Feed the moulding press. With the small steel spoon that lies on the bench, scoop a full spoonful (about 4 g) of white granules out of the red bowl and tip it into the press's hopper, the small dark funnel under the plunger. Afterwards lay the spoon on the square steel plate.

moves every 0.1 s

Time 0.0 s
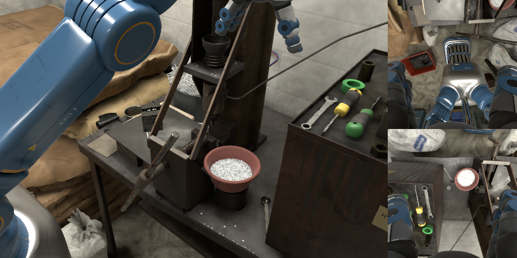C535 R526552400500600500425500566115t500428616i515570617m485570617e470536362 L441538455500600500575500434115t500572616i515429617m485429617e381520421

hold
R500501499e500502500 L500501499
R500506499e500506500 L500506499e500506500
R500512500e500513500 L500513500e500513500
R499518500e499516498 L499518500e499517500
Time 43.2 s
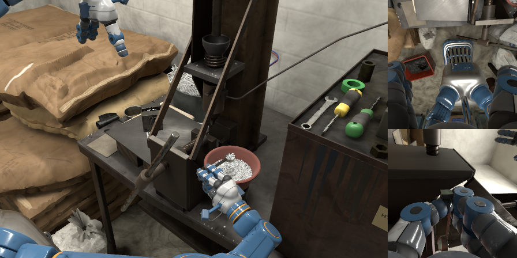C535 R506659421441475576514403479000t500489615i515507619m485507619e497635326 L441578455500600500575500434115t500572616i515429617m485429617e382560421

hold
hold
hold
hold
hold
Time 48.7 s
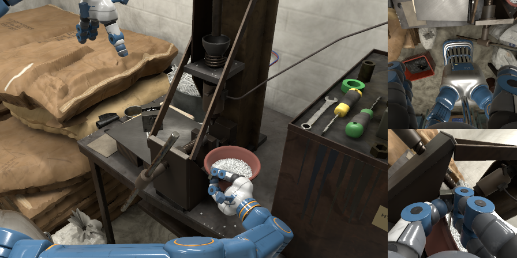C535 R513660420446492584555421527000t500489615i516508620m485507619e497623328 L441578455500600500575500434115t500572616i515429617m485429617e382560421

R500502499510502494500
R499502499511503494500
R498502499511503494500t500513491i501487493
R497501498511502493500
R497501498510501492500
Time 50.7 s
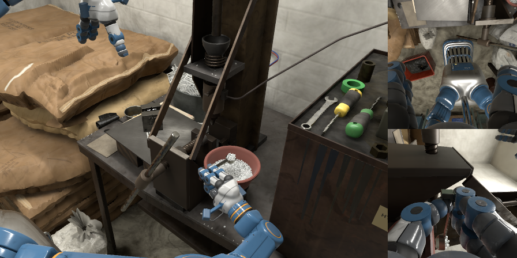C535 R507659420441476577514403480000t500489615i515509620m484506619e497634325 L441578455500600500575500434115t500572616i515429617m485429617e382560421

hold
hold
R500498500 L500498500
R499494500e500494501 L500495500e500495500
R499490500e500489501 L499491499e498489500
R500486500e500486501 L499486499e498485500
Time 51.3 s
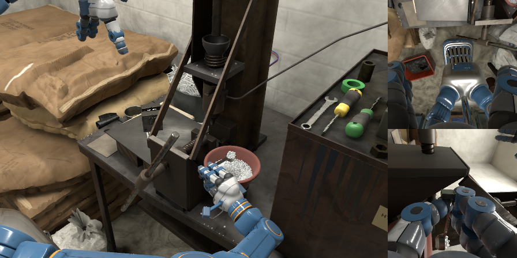C535 R507656420441476577514403480000t500489615i515509620m484506619e497631325 L441576455500600500575500434115t500572616i515429617m485429617e382558421

R500483499e500484500 L499483500e500482500
R500479500e500480500 L500480500e501480500
R500477500e500478499 L500476499e503481500
R499475500e500477499 L500474500e505483501
R499476499e500477499 L500476500e503482501
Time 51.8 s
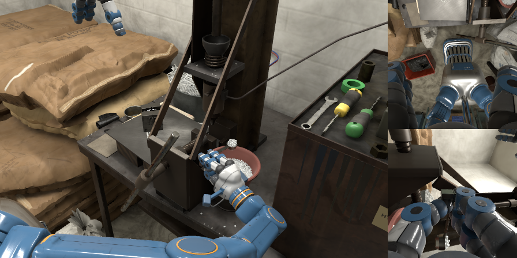C535 R507644420441476577514403480000t500489615i515509620m484506619e497620325 L441564455500600500575500434115t500572616i515429617m485429617e383548421

R500479499e500479500 L500480500e500480500
R500480500i502484491e500481500 L499480500e499479499
R500480500e500481500 L499479499e500479500
R500479499e500480500 L500479499e500480500
R500478499e500479500 L500479500e501480500
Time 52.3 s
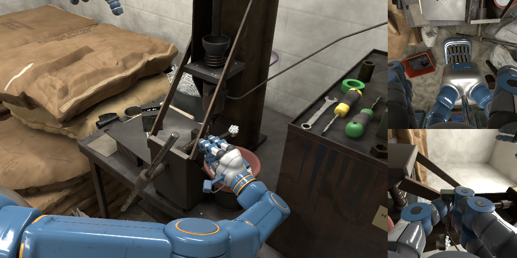C535 R507633420441476577514403480000t500489615i515509620m484506619e497609325 L441552455500600500575500434115t500572616i515429617m485429617e383537421

R500479500e500480500 L500480500e500479500
R499479500e500480501 L500479499e499479500
R499478500e500478500 L499478500e500480500
R500479500e500479500 L499479500e500480500
R500481500e500481501 L500481499e499479500
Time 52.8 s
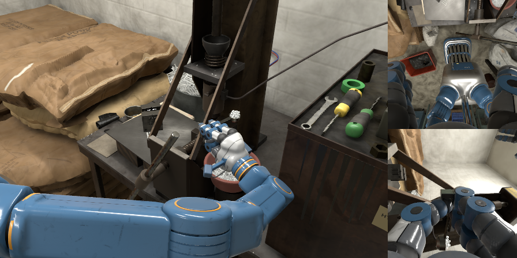C535 R507621420441476577514403480000t500489615i515509620m484506619e497597325 L441541455500600500575500434115t500572616i515429617m485429617e383525421

R500480500e500480500 L500480499e500480500
R499479499e500480500 L499479500e501481500
R499480499m501485491e500481500 L499480500e500480500
R500480500e500481500 L500480500e500480500
R500481500e500481501 L500481499e499479500
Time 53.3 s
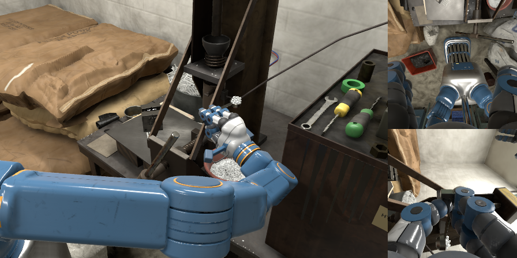C535 R507610420441476577514403480000t500489615i515509620m485506619e497586325 L441530455500600500575500434115t500572616i515429617m485429617e383514421

R500480500e500480500 L500481499e499480500
R500479500e500480500 L499479500e500481500
R499480499e500480500 L499479500e501480500
R499479499e500480500 L500479500e500480500
R500479500e500480500 L500480499e500479500
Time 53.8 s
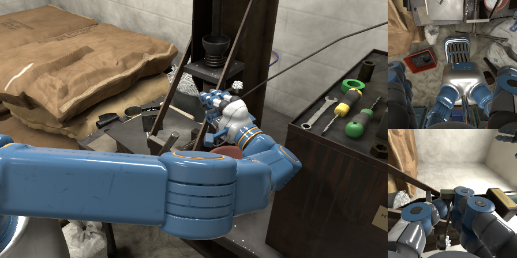C535 R507599420441476577514403480000t500489615i515509620m485506619e497575325 L441519455500600500575500434115t500572616i515429617m485429617e383503421

R500480500e500480500 L500480499e499479500
R499479500e500480500 L499479500e500479500
R499479499e500480500 L499479500e500479500
R500481499e500480501 L500481499e499479500
R500483500e500482501 L500483499e496478499
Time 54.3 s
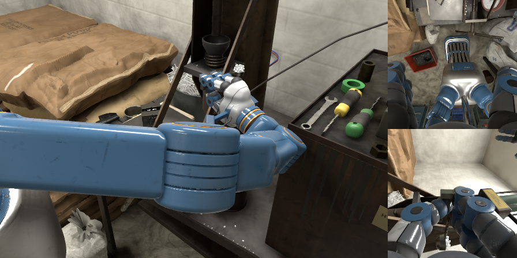C535 R507588420441476577514403480000t500489615i515509620m485506619e497563325 L441507455500600500575500434115t500572616i515429617m485429617e383491421

R500486500e500486501 L499487500e495479499
R500491500e500490501 L499491500e497486499
R499495500 L499494500e499494500
hold
hold
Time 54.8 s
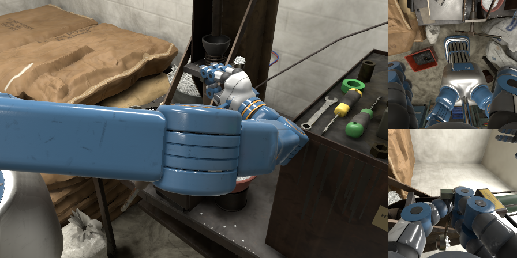C535 R507584420441476577514403480000t500489615i515509620m485506619e497559326 L441503455500600500575500434115t500572616i515429617m485429617e382485421

L500500499
hold
R500499499
R498499501500500499500
R494498505
R490497510501500499500
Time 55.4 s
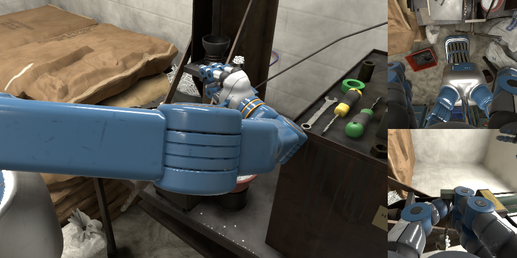C535 R506583421441476577514403480000t500489615i515509620m485506619e497558326 L441503455500600500575500434115t500572616i515429617m485429617e382485421

R487496514502500498500 L499499500
R484496518502500497500
R482495522502500497500
R483495524502500498500
R486496526502500498500
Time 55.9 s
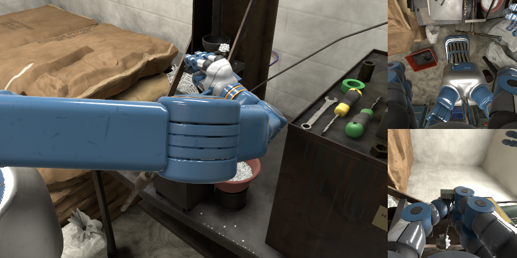C535 R498581432440476576510403477000t500489615i515509620m485506619e497558331 L441503455500600500575500434115t500572616i515429617m485429617e382485421

R491498526502500498500
R497499526501500498500
R502499525500500498500
R505500523
R507500521t499513491m501486492
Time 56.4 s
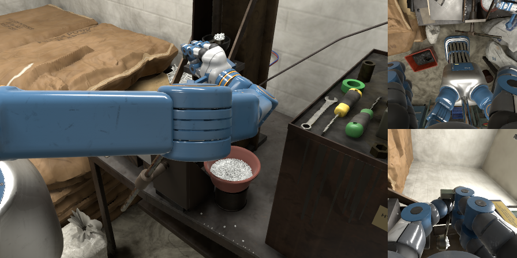C535 R497581447439477576506403475000t500489615i515509620m485506619e496561344 L441503455500600500575500434115t500572616i515429617m485429617e382485421

R508501519500501499500
R508501515
R507501511
R504500507
hold
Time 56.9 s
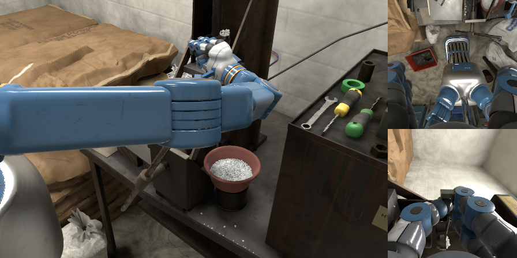C535 R501582454439477576505403475000t500489615i515509620m485506619e494564353 L441503455500600500575500434115t500572616i515429617m485429617e382485421

hold
hold
hold
hold
hold
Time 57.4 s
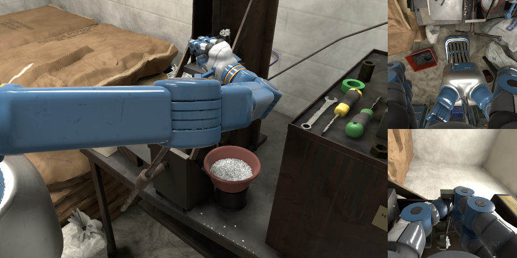C535 R501582454439477576505403475000t500489615i515509620m485506619e494564353 L441503455500600500575500434115t500572616i515429617m485429617e382485421

R500500500498500497500
R501500501495500494500
R500499502492500491500
R499499502490501488500t499513491i502484490
R499499501488501487500
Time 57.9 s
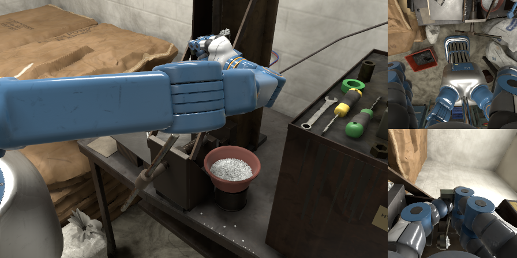C535 R501582455438494578492401486000t500489615i515508620m485506619e495556353 L441503455500600500575500434115t500572616i515429617m485429617e382485421

R499498500487501487500
R499498501487501487500
R499498501487501487500
R498498501487501487500
R498498501487501487500
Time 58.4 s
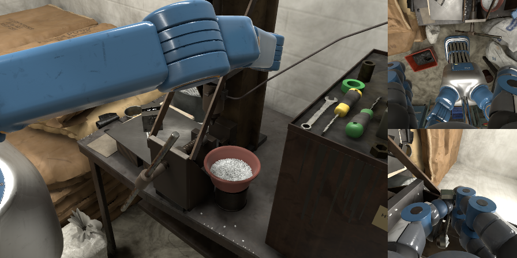C535 R500581456442528576469406511000t500489615i515509620m485507619e493539353 L441503455500600500575500434115t500572616i515429617m485429617e382485421

R498498501486501487500
R498498501486501486500
R498498501487501486500
R498499501487501487500
R497500502487501487500
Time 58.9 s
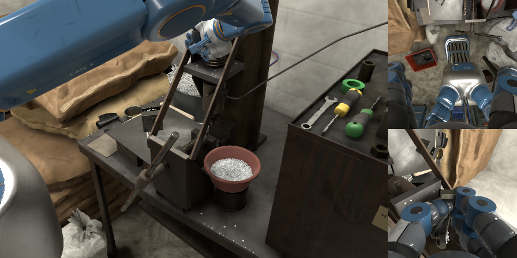C535 R500581456455560566447422535000t500489615i515509620m485507619e486522358 L441503455500600500575500434115t500572616i515429617m485429617e382485421

R497499502487501487500
R497499502487502487500
R497499502487502487500
R497499501487501487500
R498499501486501487500
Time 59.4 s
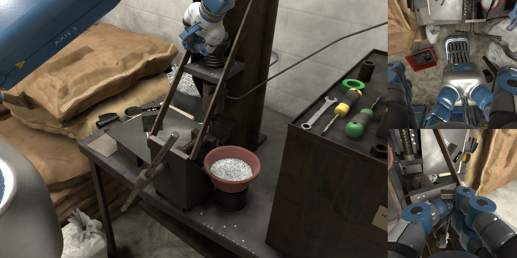C535 R498580458474584548432449553000t500489615i515509620m485507619e476511367 L441503455500600500575500434115t500572616i515429617m485429617e382485421

R498499502487501487500
R497500502487501486500
R497500502487502486500
R497500502487502487500
R498500501486501487500
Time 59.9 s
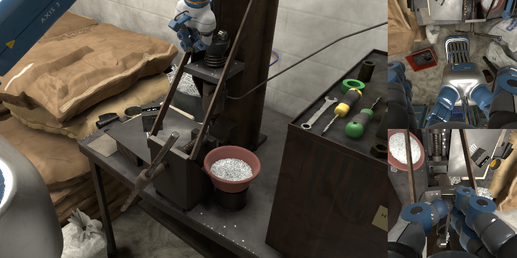C535 R497580459498597526425482564000t500489615i515509620m485507619e465507378 L441503455500600500575500434115t500572616i515429617m485429617e382485421

R498501501486501487500
R498502501487501487500
R498502501487501487500t499513491i501483489m500487492
R499501500487501487500
R499501500488502488500
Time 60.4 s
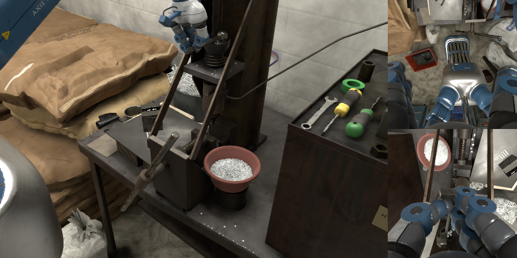C535 R497581460522598500426517565000t500489615i515509620m485507619e454510391 L441503455500600500575500434115t500572616i515429617m485429617e382485421

R499501500491501491500
R499501500494500494500
R500500500497500497500
hold
hold
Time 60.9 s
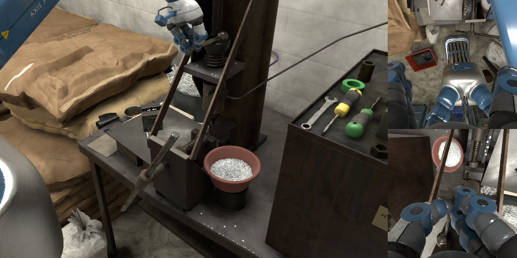C535 R496582460532594490429531564000t500489615i515509620m485507619e450514396 L441503455500600500575500434115t500572616i515429617m485429617e382485421

hold
R499498498502500502500
R499496497505500504500
R499494494509500507500
R496493490511499510500
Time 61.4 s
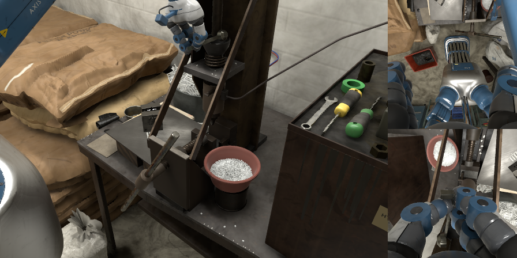C535 R496580459526597497428521566000t500489615i515509620m485507619e452509391 L441503455500600500575500434115t500572616i515429617m485429617e382485421

R484495484513500512500
R472499479514502512500
R463503481513505511500
R457507489512507510500
R455512503510510508500
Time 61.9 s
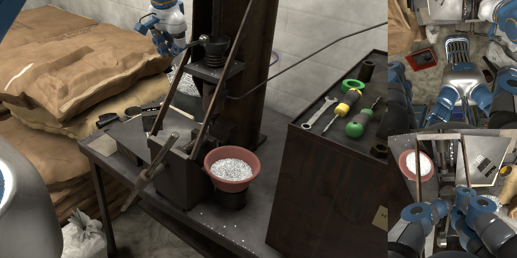C535 R480581450507598521431489571000t500489615i515509620m485507619e454494373 L441503455500600500575500434115t500572616i515429617m485429617e382485421

R455517513508513506500e482494508
R455520517507514505500e478498515
R456521518507514505500e477502518
R459526518507514505500e476506522
R464530518507514504500e476510526
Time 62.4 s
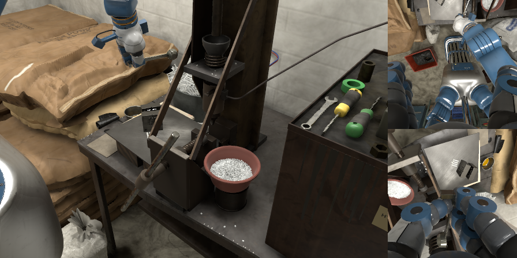C535 R456593460504594534454472584000t500489615i515509620m485507619e442494381 L441503455500600500575500434115t500572616i515429617m485429617e382485421

R469536519507513503500
R474540520507512503500
R480543519506511502500
R484545518506511502500
R487547517506511502500
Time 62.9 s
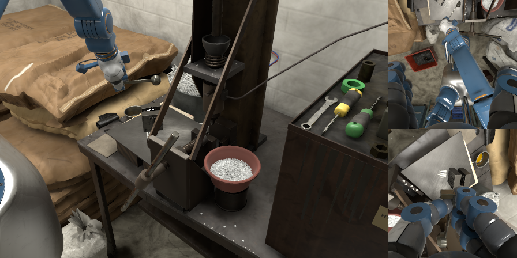C535 R443616470508590543476460588000t500489615i515509620m485507619e430507399 L441503455500600500575500434115t500572616i515429617m485429617e382485421

R490548517506510501500
R495548516505510501500
R501548513503511501500
R507547510502511501500
R511544508501509501500
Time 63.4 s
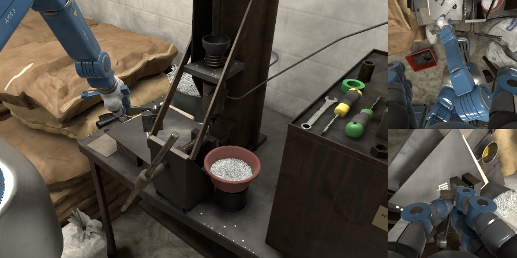C535 R442642478516587547496453588000t500489615i515509620m485507619e421531412 L441503455500600500575500434115t500572616i515429617m485429617e382485421

R510540505501507501500
R507537503501505501500
R505532501500503500500
R502527500
R500523500
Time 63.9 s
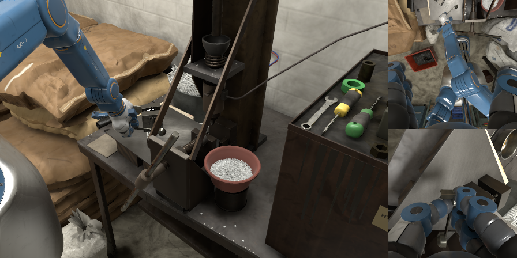C535 R445662480519587546504453588000t500489615i515509620m485507619e421550415 L441503455500600500575500434115t500572616i515429617m485429617e382485421

R500518500
R500509500t499513491i501482489m501488493
hold
hold
R500500499
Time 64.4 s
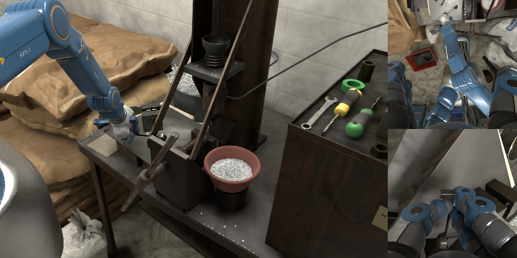C535 R445667480519587546503453588000t500489615i515508620m485507619e421555415 L441503455500600500575500434115t500572616i515429617m485429617e382485421

hold
R500504500
R500507500
R500508499
R500507500
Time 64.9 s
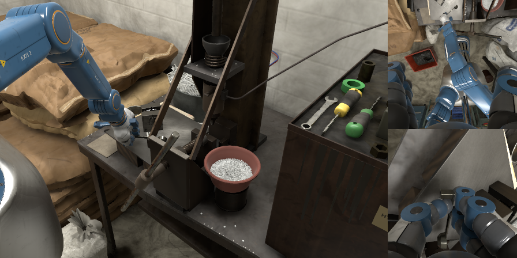C535 R445670480518587546503453588000t500489615i515508620m485507619e421557415 L441503455500600500575500434115t500572616i515429617m485429617e382485421

R500505500
R500504499
R500503500
R499503500
hold
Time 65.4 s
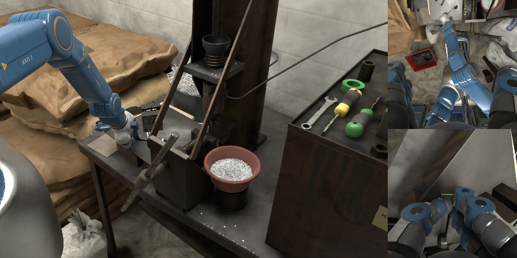C535 R445672480519587546503453588000t500489615i515508620m485507619e421560415 L441503455500600500575500434115t500572616i515429617m485429617e382485421

hold
hold
Rt500507496i501490495m500494497
Rt500499500i500499500m500501500
Ri500501499
Rt500498500i500499496m500502501
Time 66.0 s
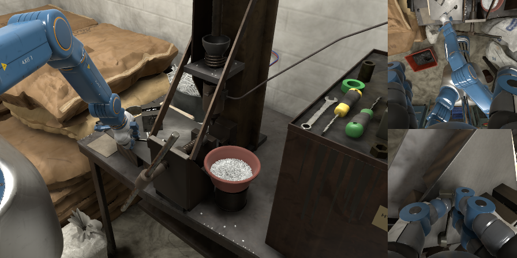C535 R445672480519587546503453588000t500487616i515509620m485507619e421560415 L441503455500600500575500434115t500572616i515429617m485429617e382485421

Rt500499499i500502497m500503501
Rt500498499i500504497m500504499
Rt500493499i500512497m500512497
Rt500492500i500514499m500514496
Ri500508500m500512498
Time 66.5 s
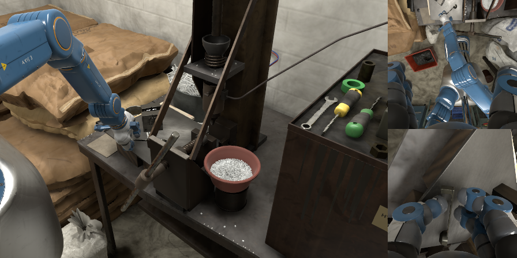C535 R445672480519587546503452588012t500481615i515517616m485515617e421560415 L441503455500600500575500434115t500572616i515429617m485429617e382485421

Rt500496501m500507500
R500500499i500500501m500502501
hold
R500499500t500498502
Rm500499500
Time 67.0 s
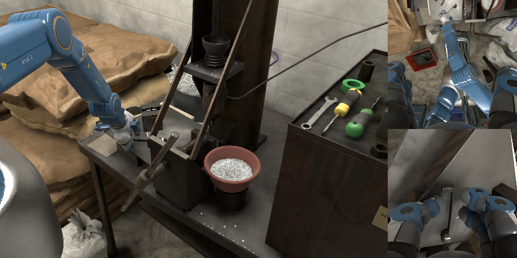C535 R445672480519587546503453588017t500480615i515519617m485519617e421560415 L441503455500600500575500434115t500572616i515429617m485429617e382485421

R500499500t500498502
R500499499
R500496500
R500490500t500498501
R499483500t500500499
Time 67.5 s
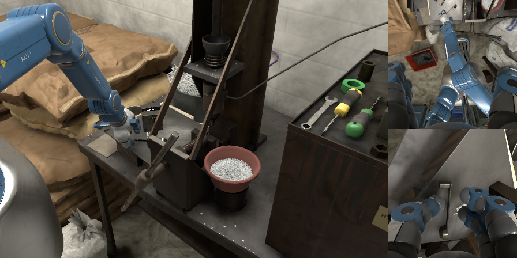C535 R445669480519587546503453588018t500478617i515518617m485519617e421557415 L441503455500600500575500434115t500572616i515429617m485429617e382485421

R498479498t500501499
R494473494
R488466488
R484462484t500501500
R482461482
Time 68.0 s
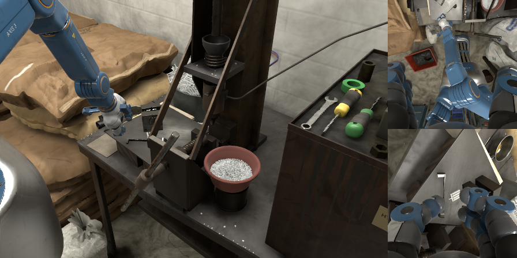C535 R440651474518587546503452588016t500479616i515518617m485519617e417539414 L441503455500600500575500434115t500572616i515429617m485429617e382485421

R482462481
R484464482
R487470486
R491479491
R495488494
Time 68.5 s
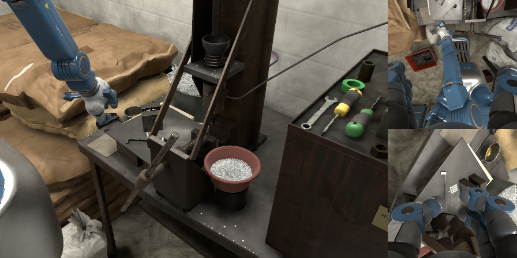C535 R432635467518587546503452588016t500480616i515518617m485519617e410520408 L441503455500600500575500434115t500572616i515429617m485429617e382485421

R498495498
R499499500
hold
hold
hold
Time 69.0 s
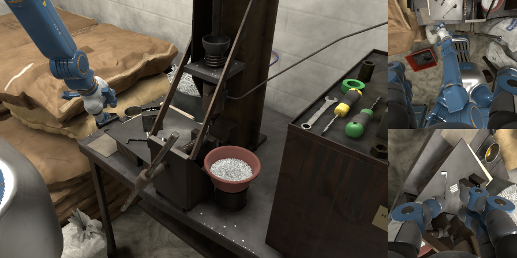C535 R432635467519587546503453588016t500480616i515518617m485519617e409519408 L441503455500600500575500434115t500572616i515429617m485429617e382485421

hold
hold
hold
hold
hold
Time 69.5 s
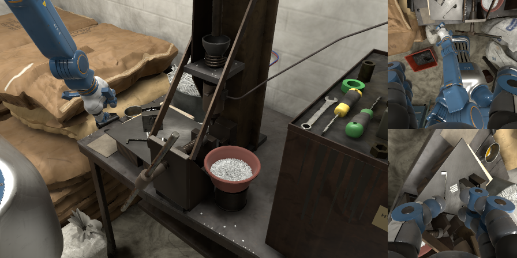C535 R432635467519587546503453588016t500480616i515518617m485519617e409519408 L441503455500600500575500434115t500572616i515429617m485429617e382485421

done
